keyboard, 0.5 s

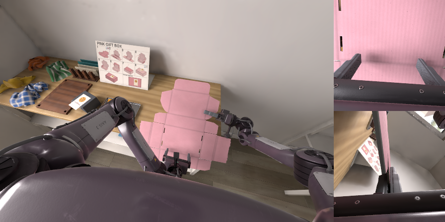R 218 560 381, -94 -8 33, -13 -81 -57, 2. L 60 690 191, 18 65 74, 97 0 -24, 110. Base. Head 12 55. Camera 1553, 0 82 57, 100 0 0

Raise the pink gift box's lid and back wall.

R> z2 L> d11 r41 w48
